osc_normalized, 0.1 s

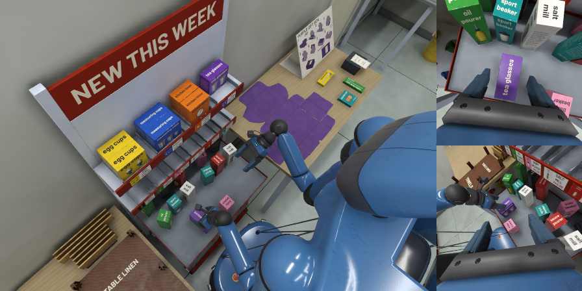R 409 -132 1049, 19 73 -66, 88 -42 -22, 79. L 406 121 828, 45 4 -89, 6 -100 -1, 79. Base. Camera 191 387 2160, 28 -40 -87, -74 -67 7

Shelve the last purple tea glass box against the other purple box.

[0.000, 0.000, 0.000, 0.000, 0.000, 0.000, -0.68, 0.000, 0.003, -0.058, -0.005, -0.076, -0.009, -0.68, 0.000, 0.000, 0.000]
